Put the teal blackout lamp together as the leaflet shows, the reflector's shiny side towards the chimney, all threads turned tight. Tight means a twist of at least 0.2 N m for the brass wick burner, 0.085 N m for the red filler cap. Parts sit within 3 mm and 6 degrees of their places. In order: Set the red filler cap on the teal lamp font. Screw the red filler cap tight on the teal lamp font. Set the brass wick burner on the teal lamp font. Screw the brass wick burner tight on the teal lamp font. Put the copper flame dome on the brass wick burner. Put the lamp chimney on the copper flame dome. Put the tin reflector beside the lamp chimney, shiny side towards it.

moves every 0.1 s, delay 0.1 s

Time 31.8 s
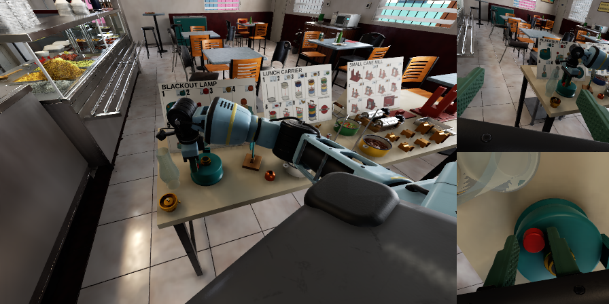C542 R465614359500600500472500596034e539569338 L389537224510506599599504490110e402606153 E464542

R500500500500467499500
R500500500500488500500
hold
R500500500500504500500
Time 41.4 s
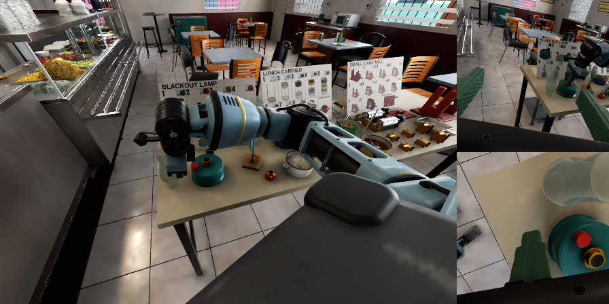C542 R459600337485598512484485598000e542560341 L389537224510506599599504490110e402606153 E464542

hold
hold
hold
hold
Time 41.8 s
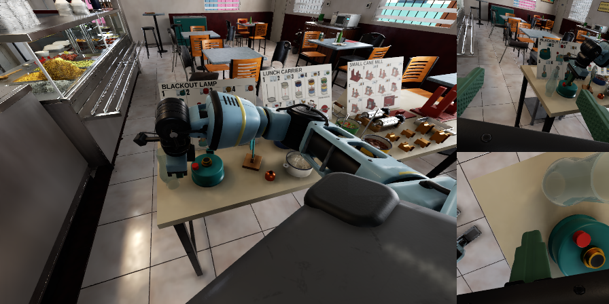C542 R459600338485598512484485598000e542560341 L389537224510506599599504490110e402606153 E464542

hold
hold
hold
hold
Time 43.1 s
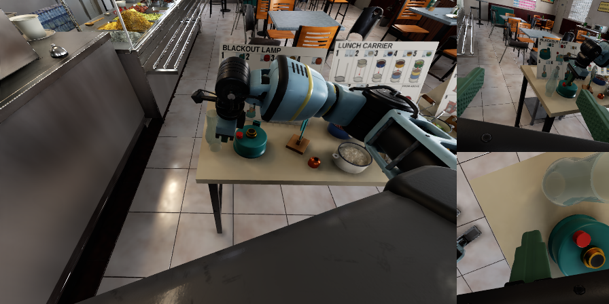C553 R501597345491598517522485596000e579557318 L394534266546506588588504453110e380603195 E486553

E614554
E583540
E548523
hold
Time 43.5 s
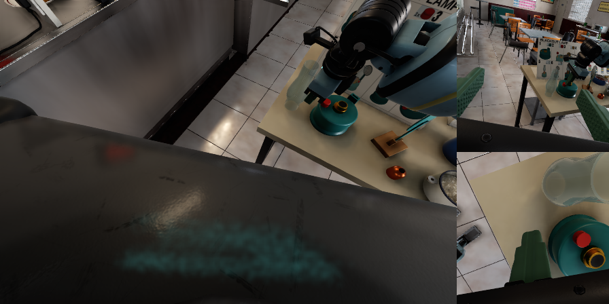C567 R556593332500598520567485573000e610553269 L424530315584506554554504416110e376599261 E516567

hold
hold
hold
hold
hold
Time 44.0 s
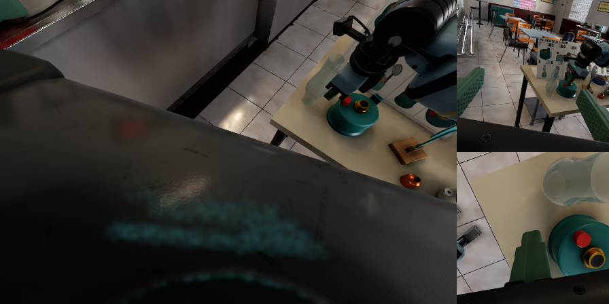C569 R563593327502598519572485568000e612553261 L430529321588506548547504412110e378599270 E520569

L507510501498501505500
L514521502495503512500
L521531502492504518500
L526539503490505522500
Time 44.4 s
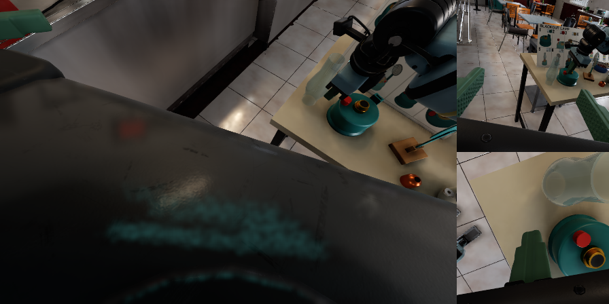C569 R563593327502598519572485568000e612553261 L434535321588519544544505410110e376597270 E520569

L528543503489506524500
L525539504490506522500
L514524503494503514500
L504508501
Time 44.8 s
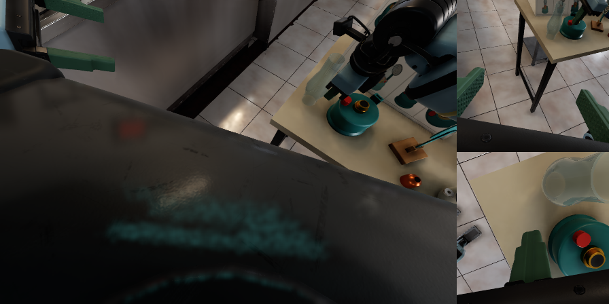C569 R563593327502598519572485568000e612553261 L445552323579552532535504406110e366585272 E520569

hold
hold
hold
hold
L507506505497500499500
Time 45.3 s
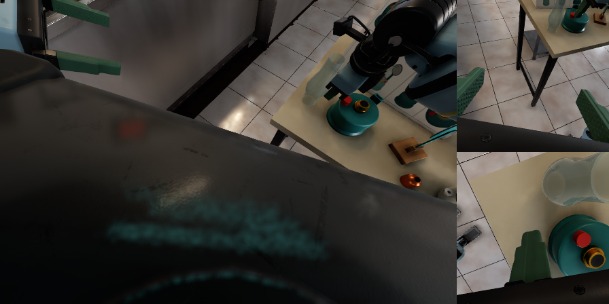C569 R563593327502598519572485568000e612553261 L445553323578554532535505407110e365583273 E520569

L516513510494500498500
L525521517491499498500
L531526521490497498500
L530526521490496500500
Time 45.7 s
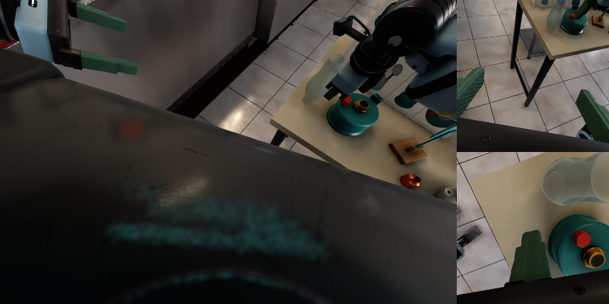C569 R563593327502598519572485568000e612553261 L452558327579555528535496407110e364580276 E520569

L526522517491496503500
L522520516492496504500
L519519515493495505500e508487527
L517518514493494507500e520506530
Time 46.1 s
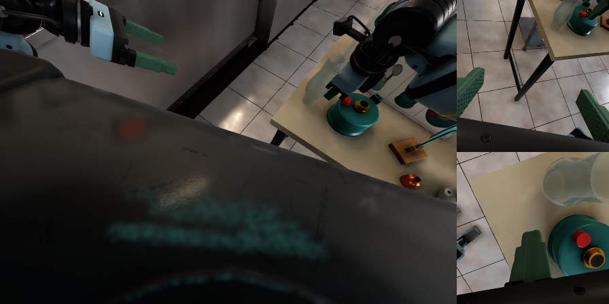C569 R563593327502598519572485568000e612553261 L464569335576561524541484410110e363568286 E520569

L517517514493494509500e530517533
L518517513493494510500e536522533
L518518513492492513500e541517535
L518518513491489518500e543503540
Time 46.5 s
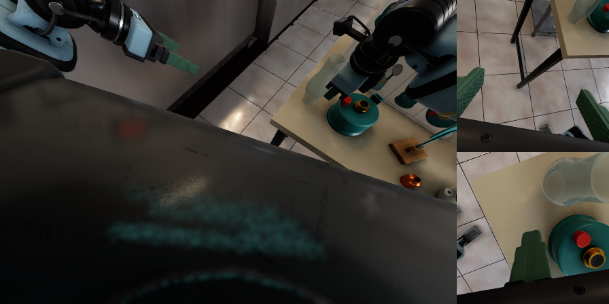C569 R563593327502598519572485568000e612553261 L472576341565572522550480416110e375574299 E520569

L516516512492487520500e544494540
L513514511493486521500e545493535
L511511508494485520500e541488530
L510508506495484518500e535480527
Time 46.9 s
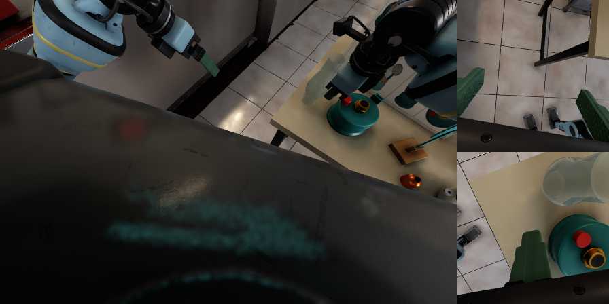C569 R563593327502598519572485568000e612553261 L479584346537590522570488429110e394574316 E520569

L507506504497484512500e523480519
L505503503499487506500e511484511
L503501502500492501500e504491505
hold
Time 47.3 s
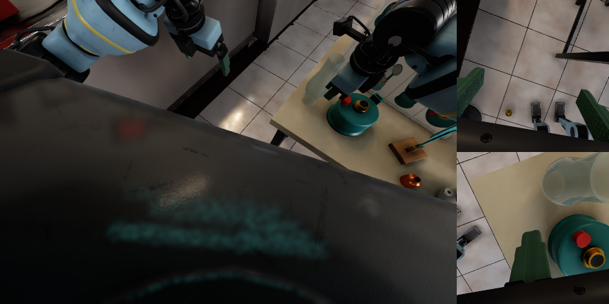C569 R563593327502598519572485568000e612553261 L482586348514596523585500447110e405566324 E520569

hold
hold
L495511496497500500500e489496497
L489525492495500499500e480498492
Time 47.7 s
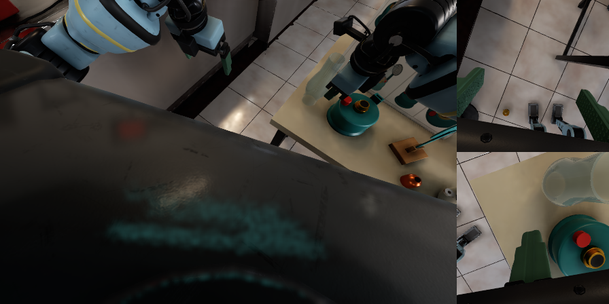C569 R563593327502598520572485568000e612553261 L483586348514596524586500450110e405565324 E520569

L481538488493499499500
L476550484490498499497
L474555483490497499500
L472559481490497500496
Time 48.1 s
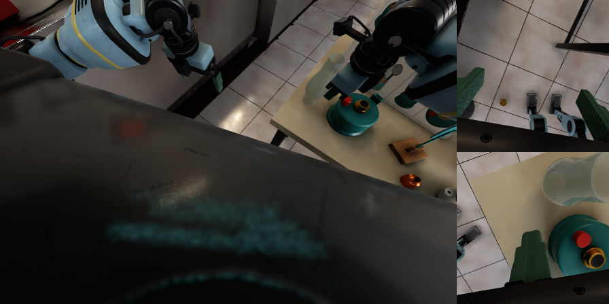C569 R563593327502598519572485568000e612553261 L476602344515598513587494451108e395568319 E520569

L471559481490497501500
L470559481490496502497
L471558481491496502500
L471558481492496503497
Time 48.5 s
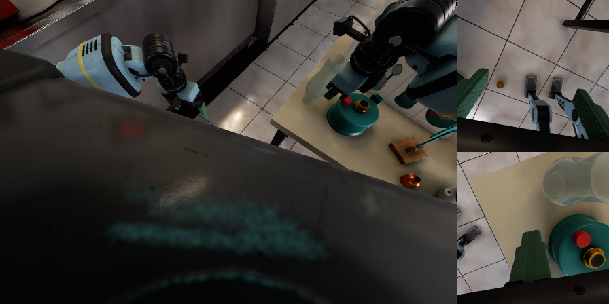C569 R563593327502598520572485568000e612553261 L463628336513599499590488458101e384574308 E520569

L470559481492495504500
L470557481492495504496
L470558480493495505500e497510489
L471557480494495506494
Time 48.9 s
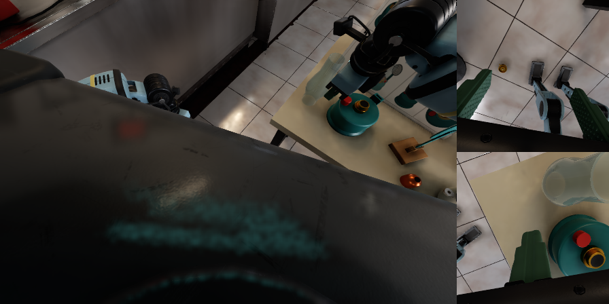C569 R563593327502598520572485568000e612553261 L452651328509599488593487465094e379579300 E520569

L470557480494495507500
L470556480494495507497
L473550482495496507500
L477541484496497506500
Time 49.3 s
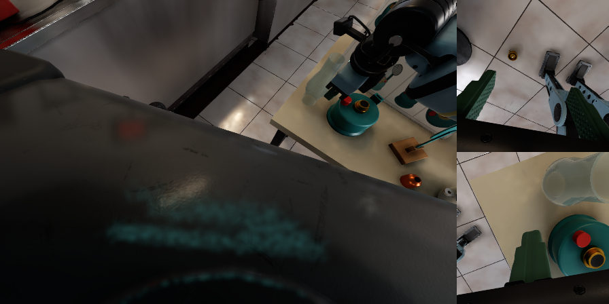C569 R563593327502598520572485568000e612553261 L437679319500597477596494474085e381585296 E520569

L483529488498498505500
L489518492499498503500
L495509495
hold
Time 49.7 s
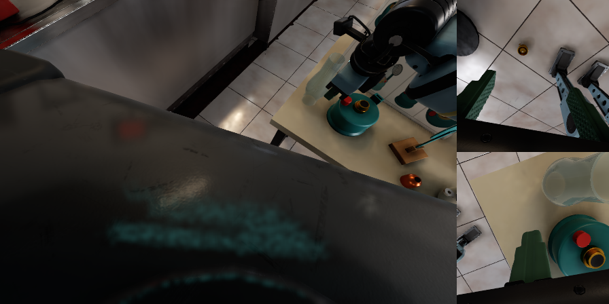C569 R563593327502598520572485568000e612553261 L430693313494596473598500478085e384591293 E520569

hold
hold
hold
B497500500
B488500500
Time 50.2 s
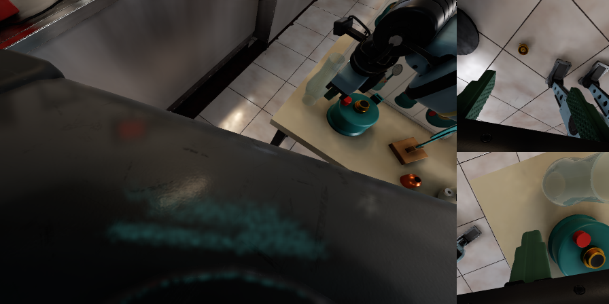C569 R563593327502598519572485568000e612553261 L430694313494596473598500478085e384591293 E520569

B476500500
B464500500
B453500500
B445500501
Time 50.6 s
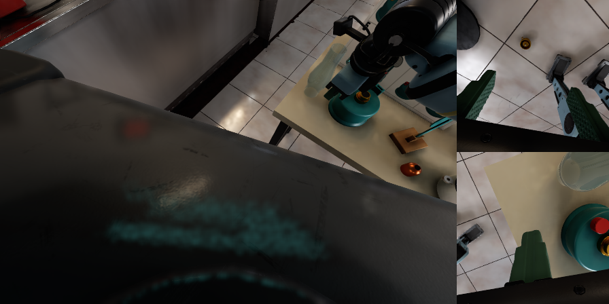C569 R563593327502598519572486568000e613553263 L429694312494596472598500478085e385591295 E520569

B440500501
B438500500
B437500500
B441500500
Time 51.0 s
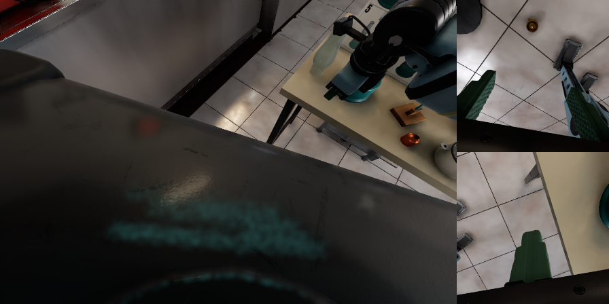C569 R563593327502598519572485568000e613553264 L430694313494596473598500478085e385591296 E520569

B446500500
B454500500
B464500501
B475500501
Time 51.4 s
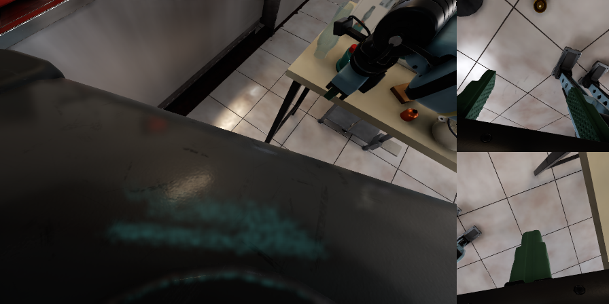C569 R563592328502598520572485568000e612553261 L430694313494596473598500478085e384591294 E520569

B487500500
hold
hold
hold
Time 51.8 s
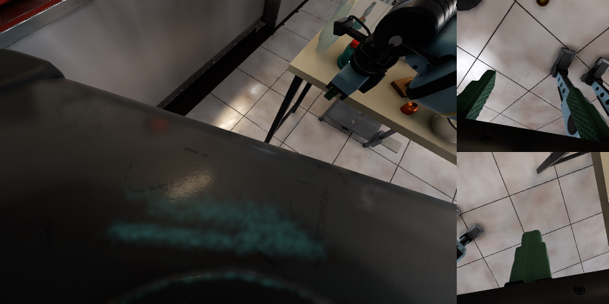C569 R563592328502598520572485568000e612553261 L430694313494596473598500478085e384591294 E520569

hold
hold
hold
hold
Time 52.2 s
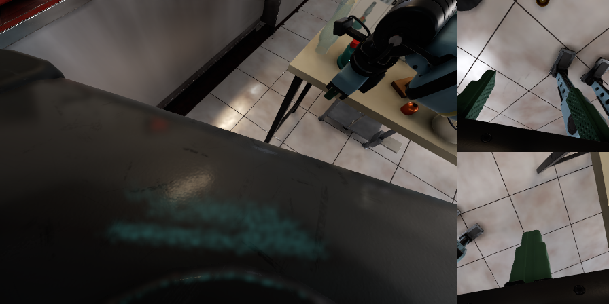C569 R563593327502598520572485568000e612553261 L430694313494596473598500478085e384591293 E520569

hold
R500503500 L500502499
R500507500e501509501 L499506498e499507499
R500512500499500500500e501516503 L499511498499500500500e498512499
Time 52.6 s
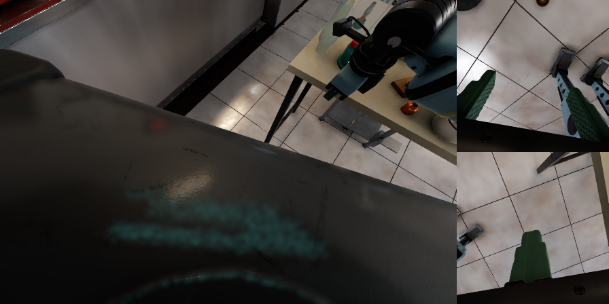C569 R563593327502598520572485568000e612553261 L430694312494596473598500478085e384591293 E520569

R500514499e502519504 L499513498e498515500
R500514500e502520503 L500514500e497516501
R500519500e503524503 L500518499e498520500
R500521500e502526503 L500521500e499523500
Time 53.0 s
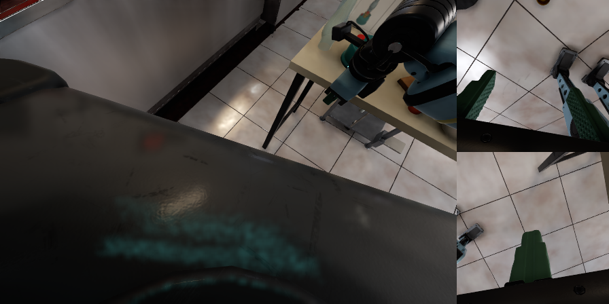C569 R561593323502598518572486568000e611553258 L428693307494596471598499478085e382590289 E520569

R500523500e502527503 L500524501e501524500
R500523500e502526502 L500523501e501523500
R500520500e502523502 L500520501e500521501
R500517500e502521503 L500518501e499520501
